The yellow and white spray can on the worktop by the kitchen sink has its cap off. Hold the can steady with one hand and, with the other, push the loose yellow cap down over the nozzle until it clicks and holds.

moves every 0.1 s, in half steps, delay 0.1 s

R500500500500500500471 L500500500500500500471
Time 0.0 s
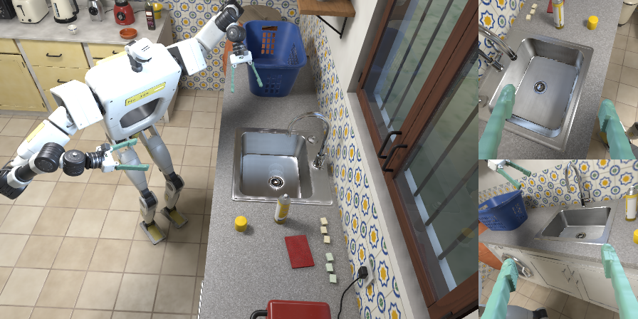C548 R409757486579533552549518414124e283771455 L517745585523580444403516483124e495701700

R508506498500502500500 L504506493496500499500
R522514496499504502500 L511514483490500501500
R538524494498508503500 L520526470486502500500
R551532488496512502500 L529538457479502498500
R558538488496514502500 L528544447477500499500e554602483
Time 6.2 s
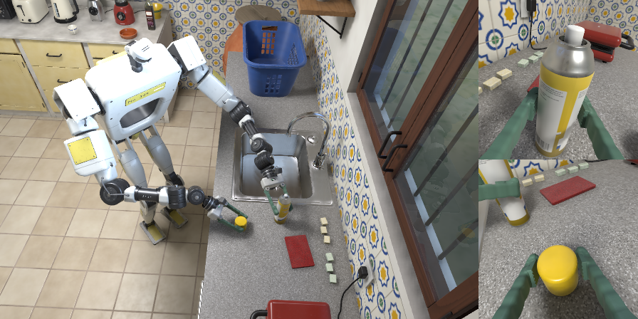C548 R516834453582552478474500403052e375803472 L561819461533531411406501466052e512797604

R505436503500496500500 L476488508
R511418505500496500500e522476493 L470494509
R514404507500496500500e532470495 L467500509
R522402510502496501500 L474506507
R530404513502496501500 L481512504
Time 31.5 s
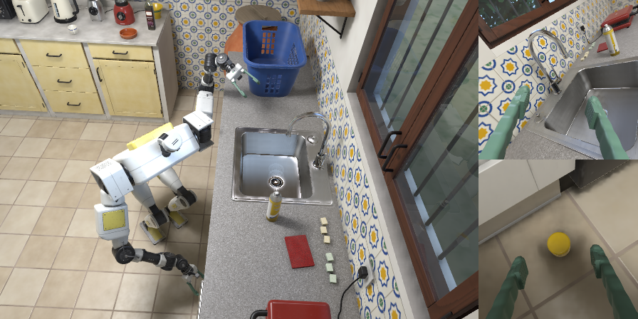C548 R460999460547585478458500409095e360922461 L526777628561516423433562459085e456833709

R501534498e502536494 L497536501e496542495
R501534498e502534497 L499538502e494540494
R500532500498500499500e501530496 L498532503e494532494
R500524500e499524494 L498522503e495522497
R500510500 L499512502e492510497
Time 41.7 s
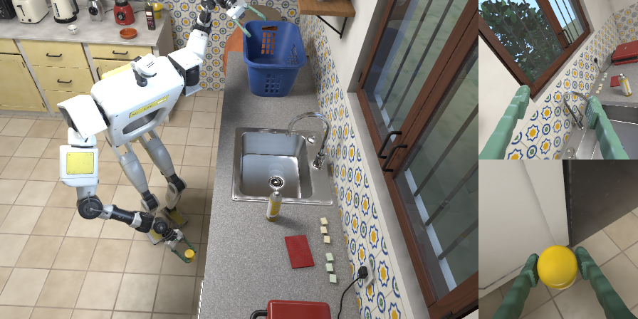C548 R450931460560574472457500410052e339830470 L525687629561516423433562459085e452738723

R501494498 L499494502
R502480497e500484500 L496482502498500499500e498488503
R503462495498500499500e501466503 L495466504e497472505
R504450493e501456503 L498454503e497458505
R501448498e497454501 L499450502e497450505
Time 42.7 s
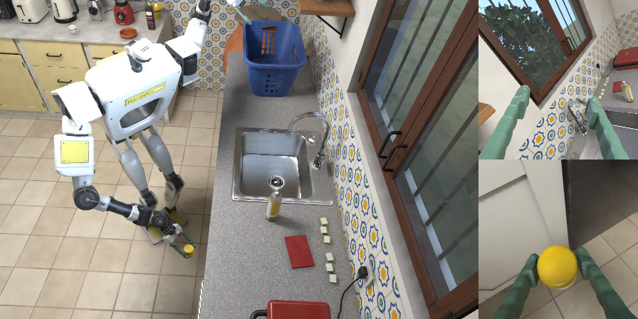C548 R450916460561574472457500410052e339815472 L525672629562515423433562459085e452722725

hold
hold
hold
R498486499 L504510486499506502510
R498470499 L509522468497510505500
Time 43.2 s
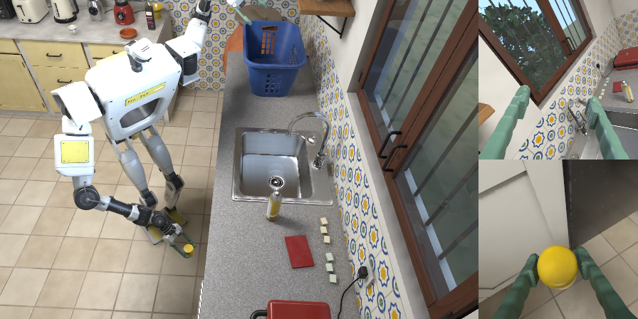C548 R450916460560574472457500410052e339815473 L525672629561515422433561459085e452723725

R496454499500498500500 L513532451493512507500
R494442498 L514540435492516509500
R493426500500496500500 L514546418491520511500
R493414500 L513552408491520513500
R494408498 L511552404494518513500
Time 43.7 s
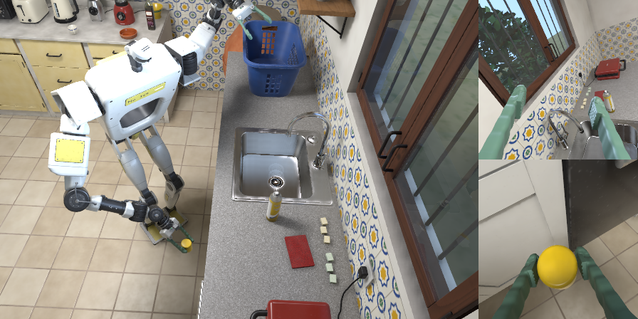C548 R448902460561574472459500409052e332810466 L528682613549514414423554465095e467730723

R496406499501496498500 L505550402496516514500
R497408501 L502550400497512512500
R500408500500496500500 L501550402499510512500
R504408501 L500550403501508513500
R506408502502498501500 L498550402501508513500
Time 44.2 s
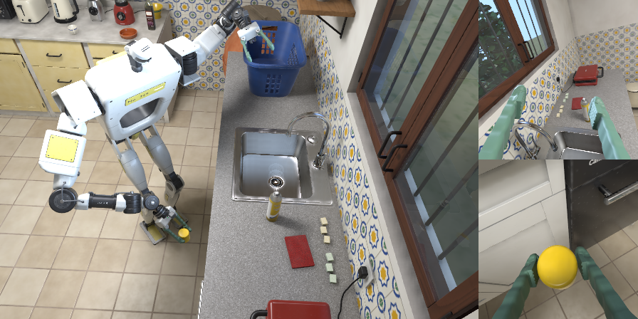C548 R447874460562574474461500408052e324801458 L529698583534517407412541476095e486730715

R508408503502496501500 L496552401501506513500
R511410502 L495554403504502512500
R515410503 L495556407505500511500
R519410503502498501500 L495560407505500511500
R522410503499496502500e554460473 L497564411505498511500e587526392
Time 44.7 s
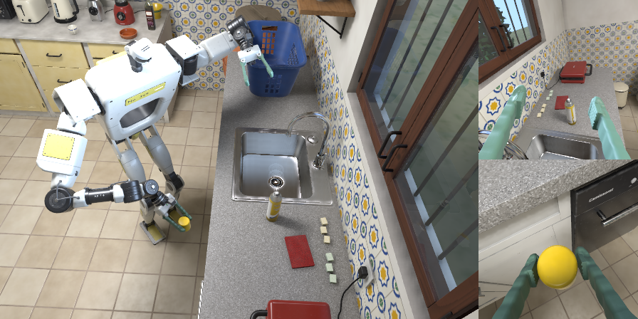C548 R450848461563574475463500407052e327793451 L528713556528524407407531480095e511731695

R527412503e564454473 L497568414508496510500e571522394
R531414504502498501500e572454476 L498572417506496509500
R533414505502496501500 L500574421506494509500
R537418506 L503578427506494509500
R542420506501498503500e576434483 L505578431503494507500
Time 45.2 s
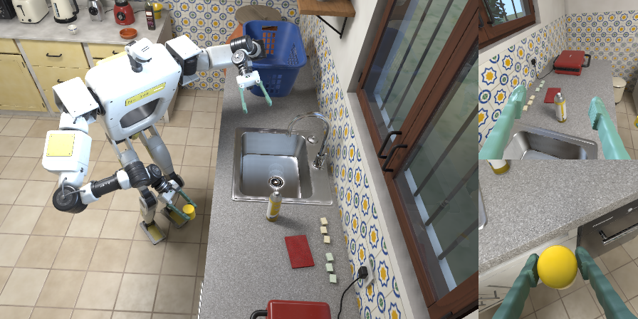C548 R458824462564573477467500406052e343781445 L527733533528532409405524479095e530739666

R548422508501498503500e572408478 L507584435502494508500
R552424508e565392478 L511588437502494508500
R558428507500496500500e558386486 L513592441501494506500
R562432508e554386495 L514592442499494504500
R565436507e553402507 L517592446498494506500
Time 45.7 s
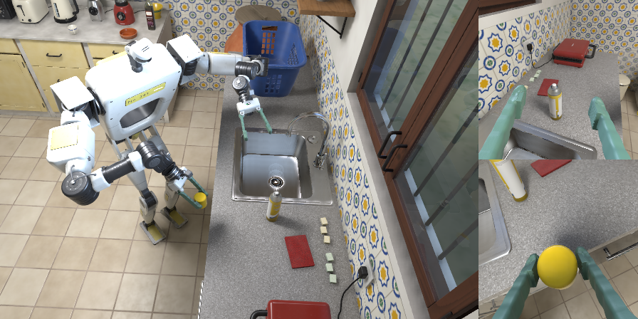C548 R472803463564574479469500405052e361756440 L529757514531536412405518474095e534752649

R569438508500496500500e555434515 L519594450497494508500
R575446510e559460523 L522596452496494507500
R579454507500498500500 L527596453495494504500
R582456507498498499500 L530592455492494504500
R584466508498496499500 L530596455492496504500e474562488
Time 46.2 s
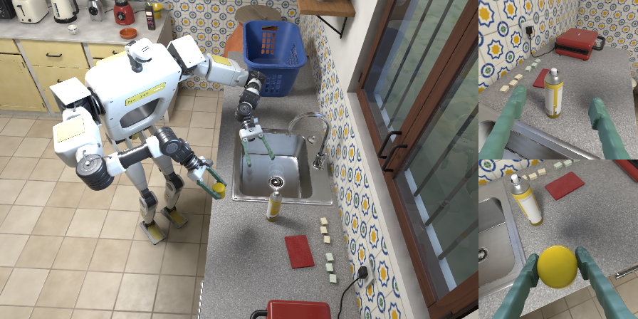C548 R490789465564575480471500404052e378738445 L534781501533536413406512469095e530771642

R584470508499496497500 L530594455492498504500
R582478507 L533588455491498506500
R572486505 L530574455491498506500
R559490506498498499500 L527556460492498504500
R541494503 L518534469493498503500
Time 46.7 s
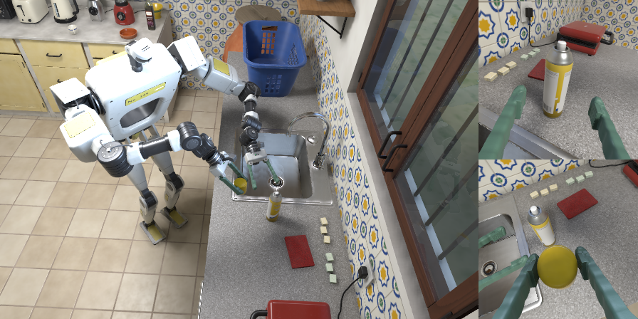C548 R515782467564575482473500404052e395732456 L542808487533533411406503466095e523787635

R528496502 L512518479496500502500
R512498501501500498500 L506506487
hold
hold
R500500500
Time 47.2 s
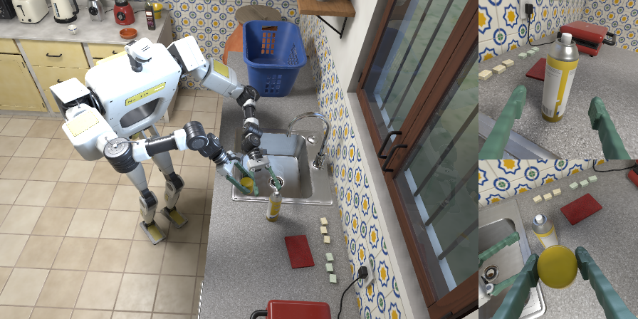C548 R520781467565574483474500403052e400731460 L544812483532531411406501466095e521790630

hold
L506504492
L510508478
L513510466
L517514456500500500485
L519516450
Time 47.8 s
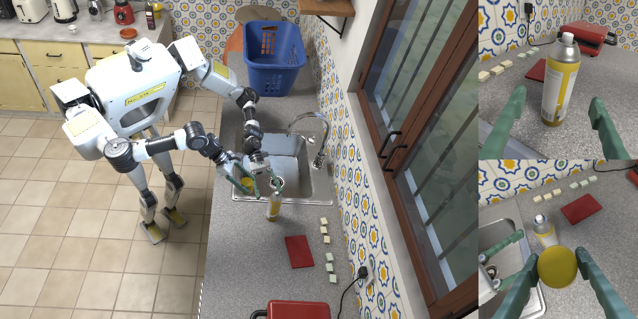C548 R520781467565574483474500403052e400731460 L546814479532531411406501466095e520791626

L519516450
L519514457
L515512467
L508510477
L504504486
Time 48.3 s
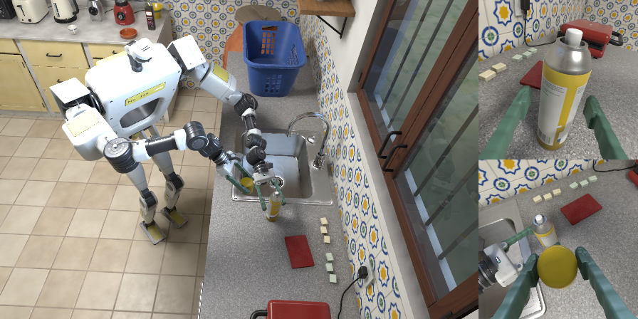C548 R520781467565574483474500403052e400731460 L551818466532531411406501466080e518791613

L503502495
L501500498
hold
L500500500500500500468
hold
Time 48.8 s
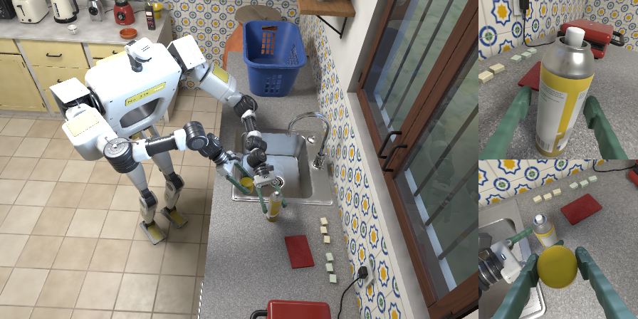C548 R520781467565574483474500403052e400731460 L552818464532531411406501466080e518791610

hold
hold
hold
hold
hold
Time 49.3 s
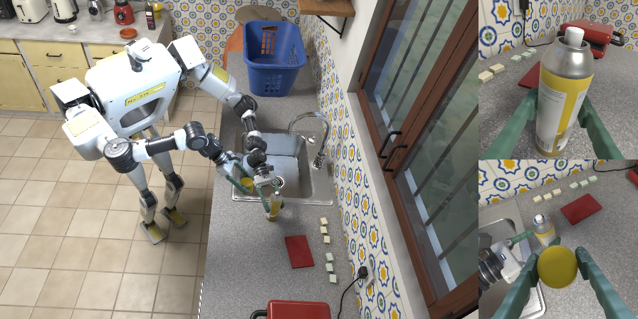C548 R520781467565574483474500403052e400731460 L552818464532531411406501466053e518791610

hold
R509500501 L496496502
R518500502 L491492503
R528498504 L482488505
R534498506 L474490507
R542500506 L468496508
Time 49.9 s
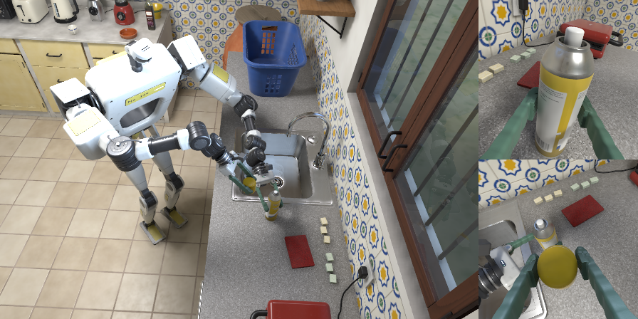C548 R523781467565574483474500403052e403731463 L549817465532531411406501466053e518792611

R548500508 L467500509
R550498507 L473502508
R546498507 L478506507
R539498507 L486506503
R533500505 L493506500
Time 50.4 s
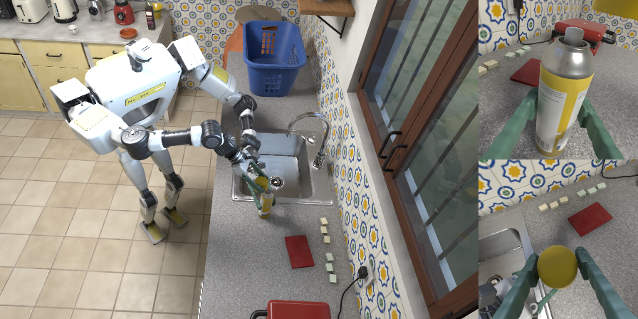C548 R535781469564575483474500403052e413728476 L542817467532531411406501466053e517794614

R525500502
R516500501
R509498501
hold
hold
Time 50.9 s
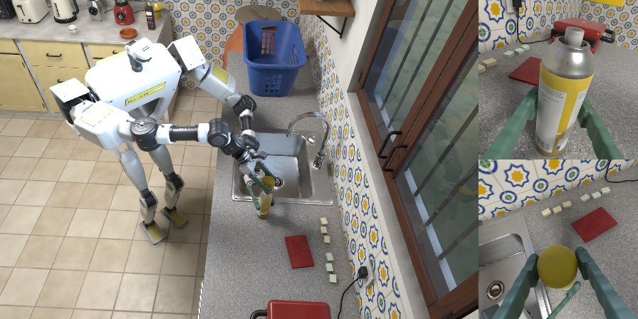C548 R542781470565574483474500403052e419727485 L541818467532531411406501466053e517794614

hold
R500510500
R501522503
R501530503
R500532500
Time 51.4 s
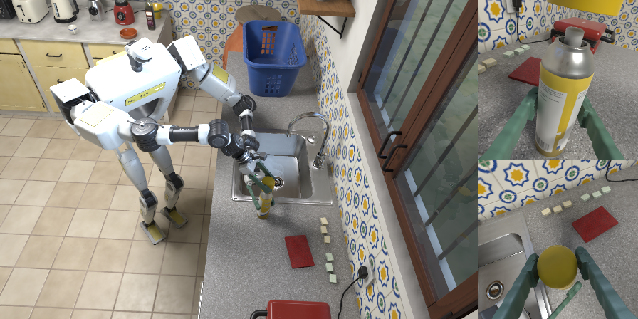C548 R542783470565574483474500403052e419728485 L541818467532531411406501466053e517794614

R500530500
R499528502
R499524502
R500518500500500500490
R500516500
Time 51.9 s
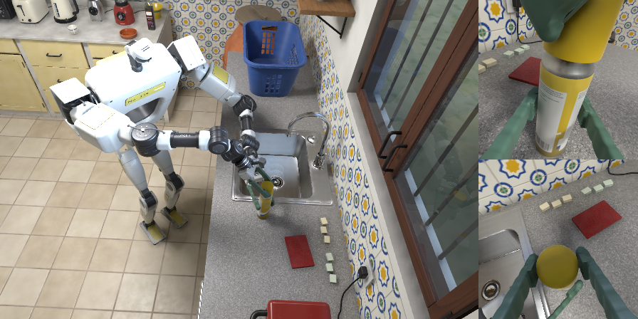C548 R542791470565574483474500403054e418733483 L541818467532531411406501466053e517794614

R500516500
R500514500
R498516499
R500520500
R500524500
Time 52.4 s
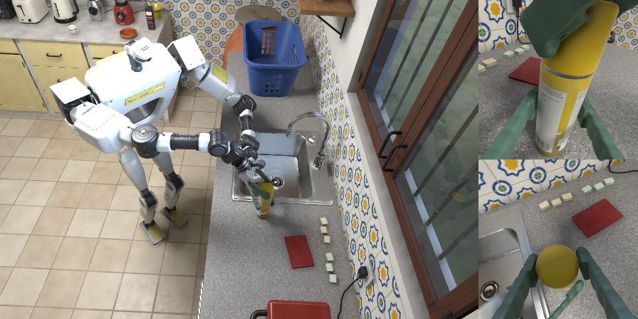C548 R542794470565574483474500403054e418735483 L541818467532531411406501466053e516794614

R500526500
R498528499 L500500500
hold
hold
R498514499
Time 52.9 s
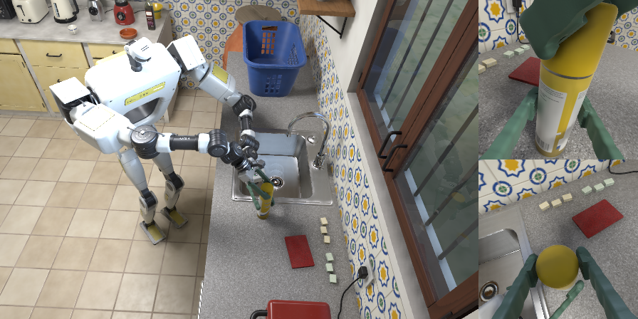C548 R542794470566573482474500403054e418736482 L541818467532531411406501466053e516794614

R498504499
R500496500 L500502500
R500492500 L500504500
hold
hold
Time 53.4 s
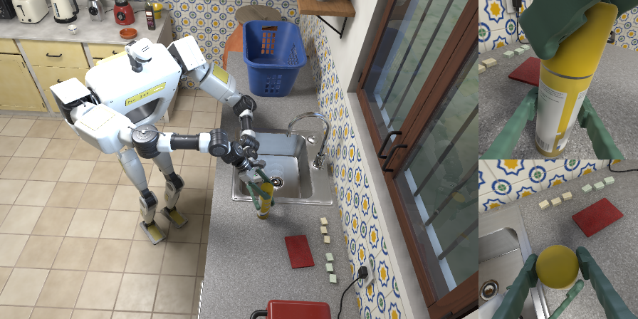C548 R542794470565574483474500403054e418735483 L541818467532531411406501466053e517794615

R500492500
hold
hold
R500498500 L499506502
R499500502500500500518 L499506502500500500527
hold
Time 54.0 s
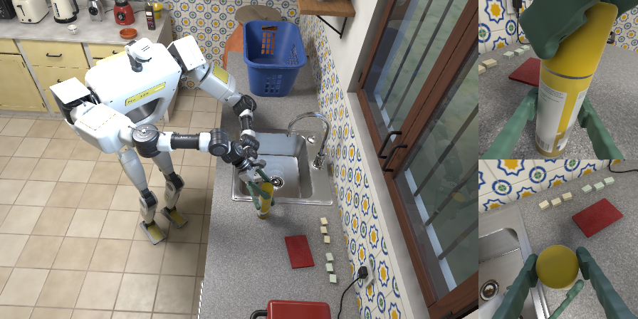C548 R542793470565574483474500403054e418735483 L541818467532531411406501466053e517794614

R498500499 L500504500
R498504499
hold
hold
R499500502 L501500503
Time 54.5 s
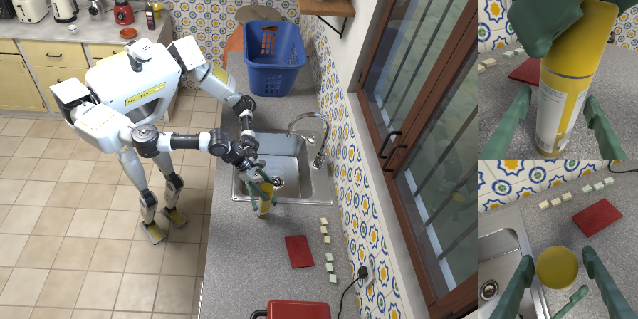C548 R542793470565574483474500403073e418735483 L541819467532531411406501466080e516794615

R492492502 L498496511
R483482503 L491492521
R475470505 L485486533
R466460508500500500540 L483482544500500500540
R457444510500500500540 L479474556500500500540
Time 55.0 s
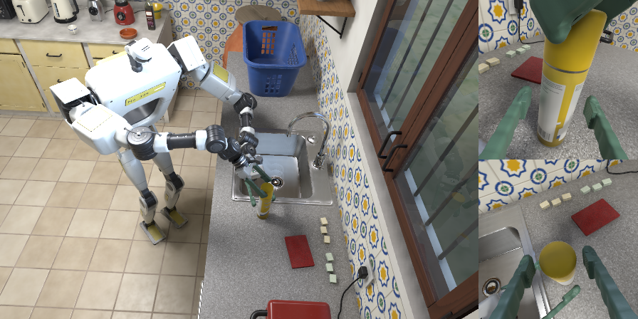C548 R538788471565574482474500403073e415733478 L539816473533531411406501466080e517794619

R451432513500498500540 L476466565500500500540
R451428513502498501540 L474462567500500500540
R455432510501500503533 L473462562
R463442509 L477466552
R471452507 L485470540
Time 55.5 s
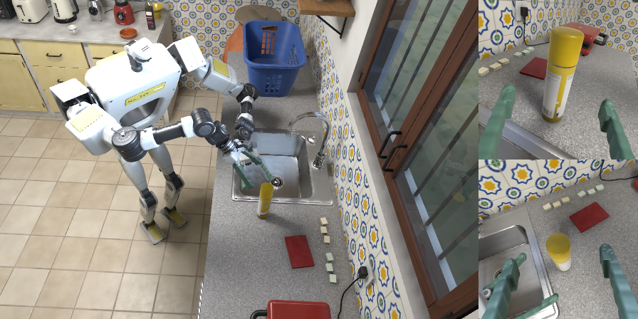C548 R526772474565574482474500403120e407725468 L533808489533531411406501466124e521790636

R481466504 L491480528
R488478504 L493488517
R493490503 L497492508
hold
hold
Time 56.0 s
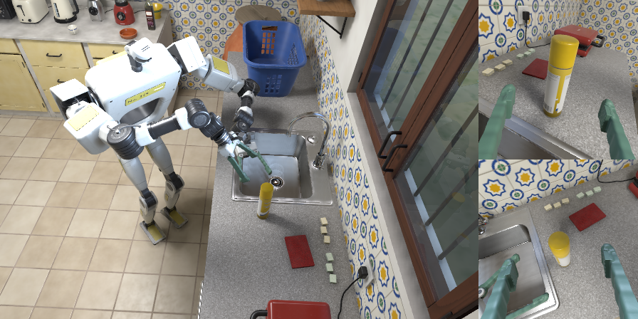C548 R521763476565574483474500403124e404720467 L530802496533531411406501466124e522787642

hold
hold
hold
hold
hold
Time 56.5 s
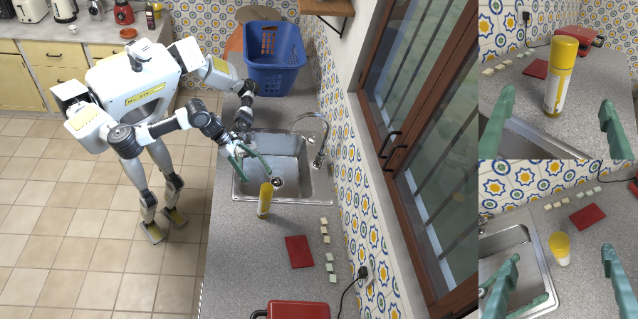C548 R521763476565574483474500403124e404720467 L530802496533531411406501466124e522787642

hold
hold
hold
hold
hold
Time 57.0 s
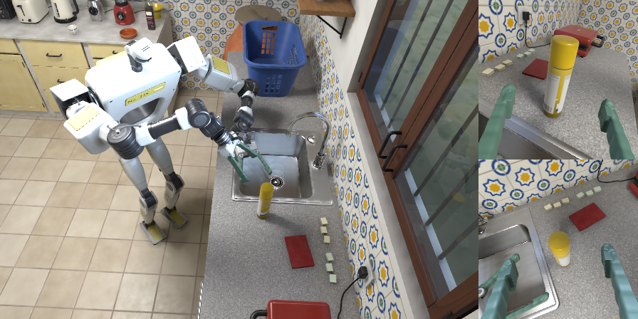C548 R521763476565574483474500403124e404720467 L530802496533531411406501466124e522787642

done
